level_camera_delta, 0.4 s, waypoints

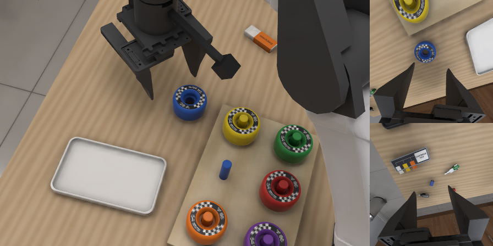R 88 473 768, -3 100 -6, -29 -6 -96, 75. L 11 529 395, 1 100 1, -82 1 -57, 75. Camera 593, 5 85 52, 100 -6 0

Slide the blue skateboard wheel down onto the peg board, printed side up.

L524500497499505499500
